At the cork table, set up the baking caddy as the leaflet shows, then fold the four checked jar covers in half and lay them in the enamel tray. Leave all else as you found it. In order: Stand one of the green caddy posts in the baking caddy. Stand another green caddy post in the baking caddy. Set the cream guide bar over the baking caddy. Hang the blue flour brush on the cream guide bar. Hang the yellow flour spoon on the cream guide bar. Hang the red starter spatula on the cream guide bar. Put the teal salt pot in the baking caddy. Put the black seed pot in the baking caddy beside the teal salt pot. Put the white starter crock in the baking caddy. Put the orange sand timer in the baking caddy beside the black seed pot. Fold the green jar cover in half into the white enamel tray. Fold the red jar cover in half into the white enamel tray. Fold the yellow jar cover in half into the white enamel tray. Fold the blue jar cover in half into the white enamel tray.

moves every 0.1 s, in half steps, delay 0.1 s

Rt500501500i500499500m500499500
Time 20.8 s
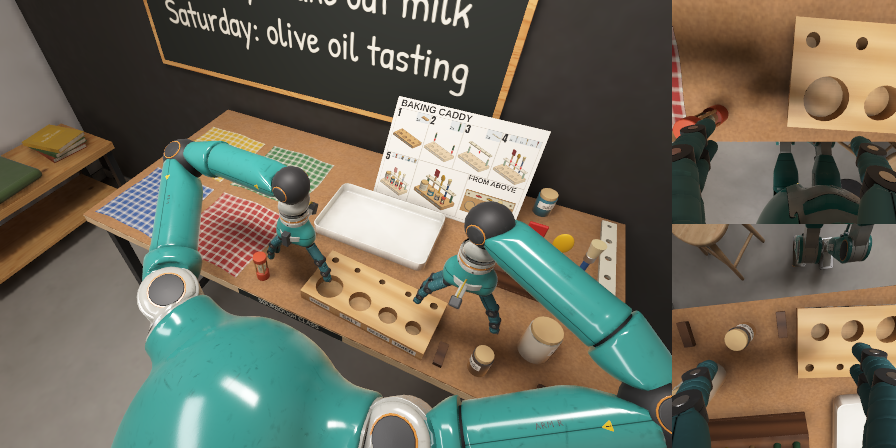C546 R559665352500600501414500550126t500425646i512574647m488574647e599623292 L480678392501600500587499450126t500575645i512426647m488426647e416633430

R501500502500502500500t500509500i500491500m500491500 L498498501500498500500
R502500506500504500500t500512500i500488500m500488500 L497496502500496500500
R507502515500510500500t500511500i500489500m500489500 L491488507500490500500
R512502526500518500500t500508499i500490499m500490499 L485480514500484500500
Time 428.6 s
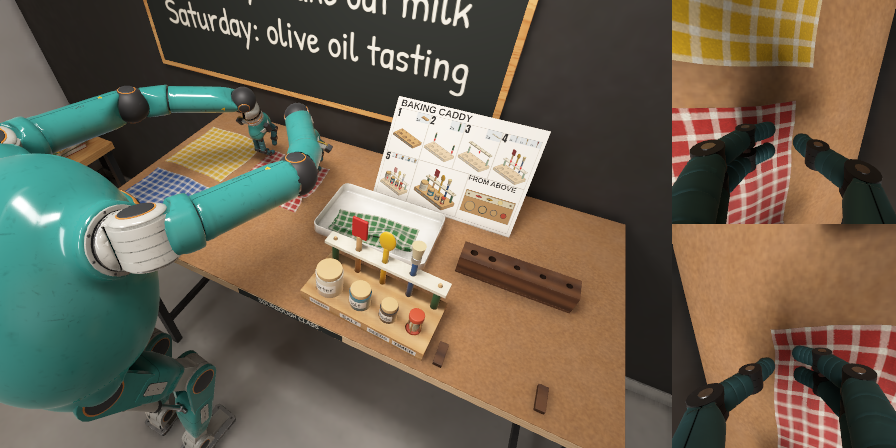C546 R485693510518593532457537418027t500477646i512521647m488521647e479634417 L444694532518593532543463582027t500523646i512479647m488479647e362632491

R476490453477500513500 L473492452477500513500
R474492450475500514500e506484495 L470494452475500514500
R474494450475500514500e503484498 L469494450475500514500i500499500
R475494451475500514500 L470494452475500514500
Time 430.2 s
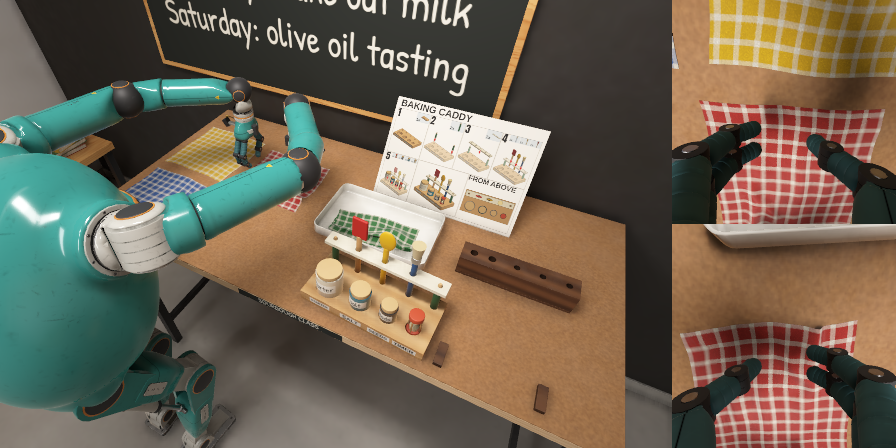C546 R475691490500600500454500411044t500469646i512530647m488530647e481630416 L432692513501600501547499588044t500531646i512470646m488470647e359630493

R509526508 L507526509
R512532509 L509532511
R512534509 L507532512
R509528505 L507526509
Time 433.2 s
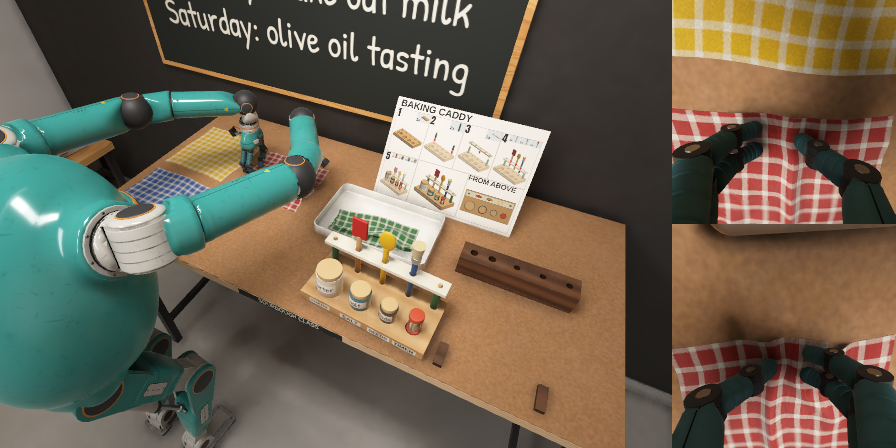C546 R477702492500600501454501411003t500495638i512516643m488514643e478637418 L434703516501600501547499588029t500517646i512471647m488473647e365636488

Rt500513494i500484495m500486495 Lt500472485i500525492m500524492
Rt500511496m500487496 Lt500475486i500525492m500523492
Ri500486496m500487496 Lt500485491i500518494m500516494
Rt500512494m500486495 Lt500489495m500513496
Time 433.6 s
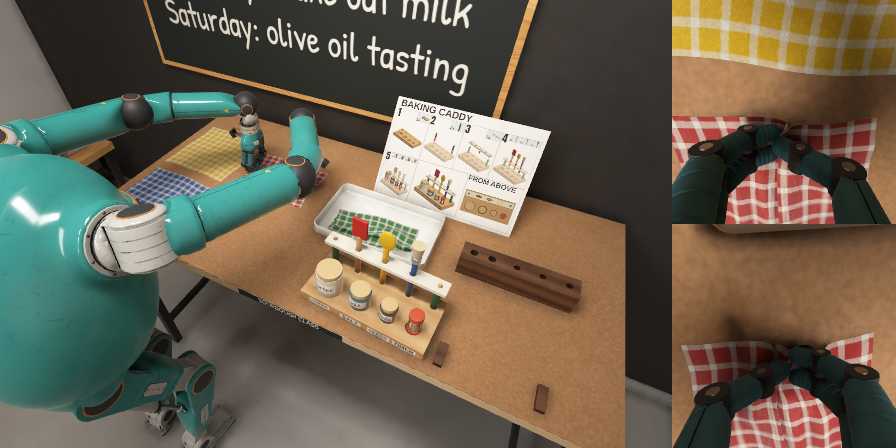C546 R478702492500600501454501411000t500498638i512513643m488512643e478637418 L434704516501600501547499588000t500498637i512489642m488488643e365637488

Rt500513493i500484494m500485494 Lt500488494
Rt500514493m500484494 Li500512496m500514495
Lt500487492m500515494
Ri500484493 Lt500486492i500513495
Rt500515492i500483493m500483493 Lm500515493
Lt500485491i500514494m500516493
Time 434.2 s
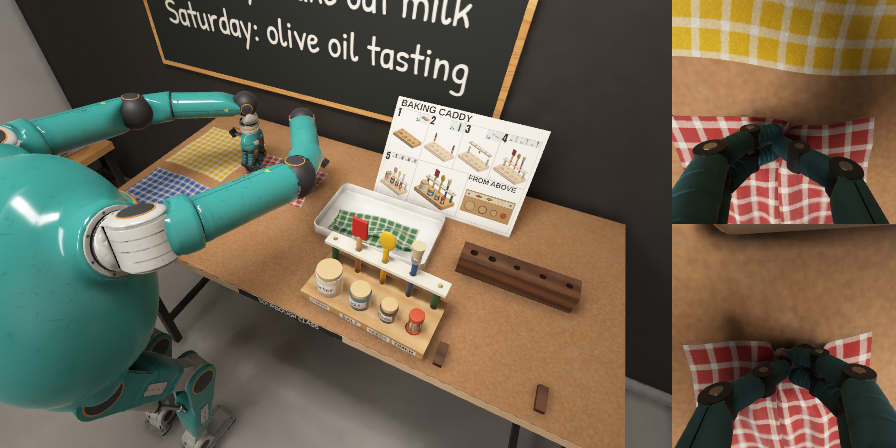C546 R478702492500600501454501411000t500498640i512512644m488512644e478636418 L434704516501600501547499588000t500497639i512490643m488489644e364636488

Rm500482492
R501506502t500515491i500482493 L500504500t500485490i500515494
R501504502 L500502500m500517493
R501498502i500482492 L500496500t500484490
R503492500t500516491 L500490500i500515493
R501486502m500482492 L500484500t500483489i500515493
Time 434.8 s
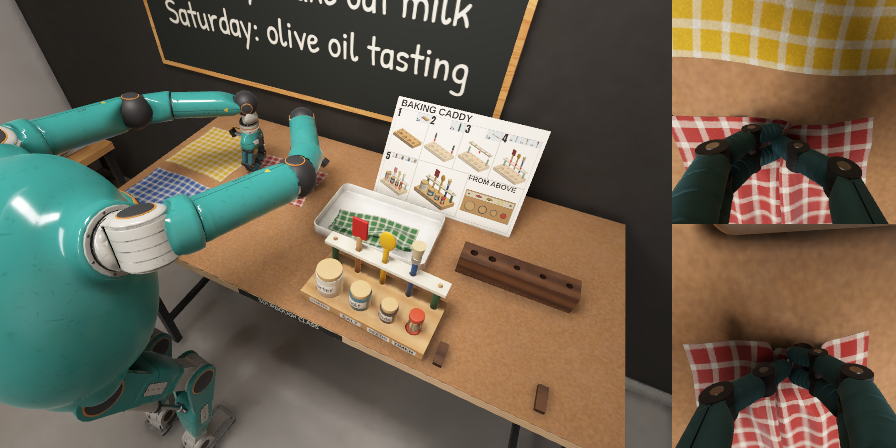C546 R478701492500600501454501411000t500498640i512510645m488511645e479636418 L434703516501600501547499588000t500497640i512491644m488493644e364636489

R500482500m500482492 L500482500i500516493m500513494
R500478500t500516491m500481492 L500478500t500484490m500514494
R500474500i500493497 L500474500
R498470501498500501500t500516490i500492497m500480491 L500470500i500516492m500514493
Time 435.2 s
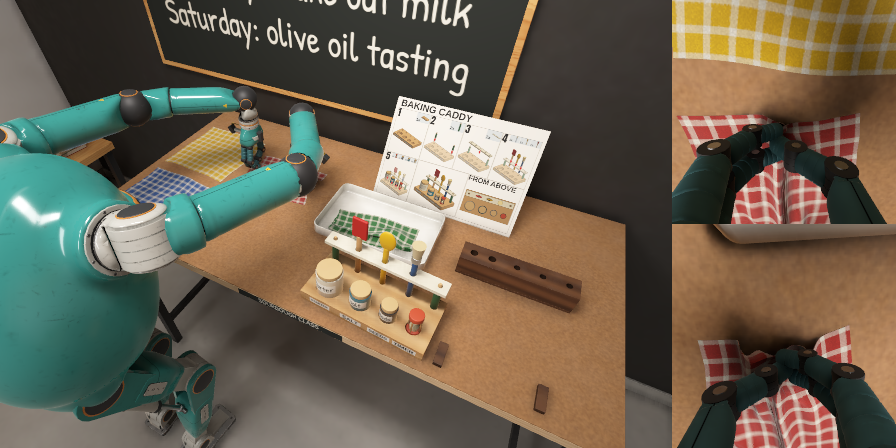C546 R478697492500600501454501411000t500500640i512501640m488511645e479634417 L434698516501600501547499588000t500495640i512491645m488494644e364633490

R498468501m500479491 L502468499498500501500t500483488i500517491m500515492
R498468501t500517490i500491496e501476502 L502468499
R500468500t500517489 L502468499
R501464502i500491495m500478490 L500464500
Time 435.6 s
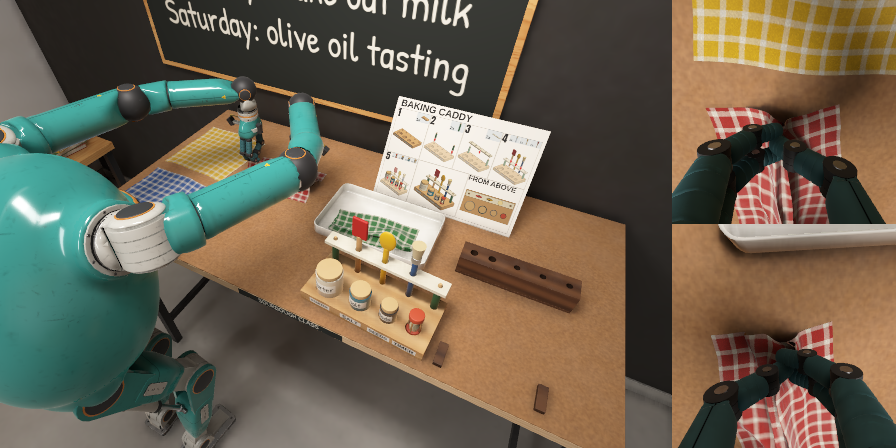C546 R478691492500600500454500411000t500500641i512500641m488511645e479630418 L434692516500600500547500588000t500495640i512491645m488494644e364630490

R501456502502500499500i500490495 L498456501502500499500
R500452500505500496500 L500452500505500496500
R500450500505500496500 L500450500506500498500
R500448500506500498500t500518489 L500450500506500498500
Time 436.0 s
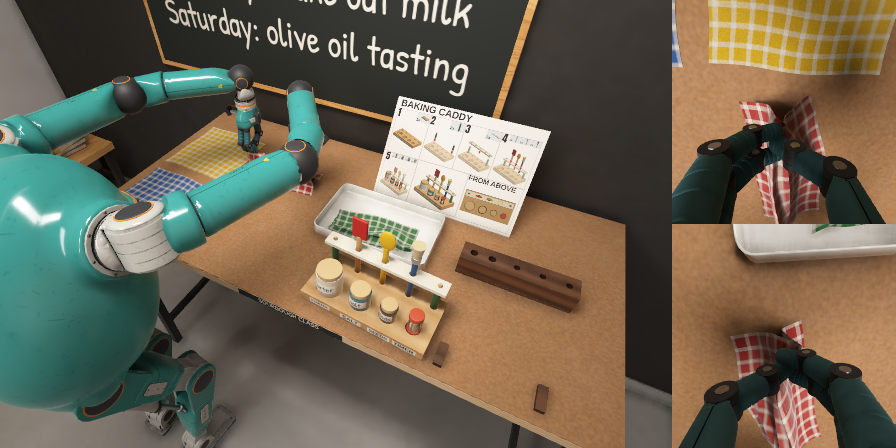C546 R478680493502600503454503411000t500500641i512500642m488511646e480624417 L434681516502600502547497588000t500495640i512491645m488494644e362624491

R500448500506500498500 L500448500505500496500
R494450505506500495500t500518488 L495450504506500495500
R486452511508500494500 L486452511509500495500
R476456518511500494500t500518488m500477490 L475456517511500494500
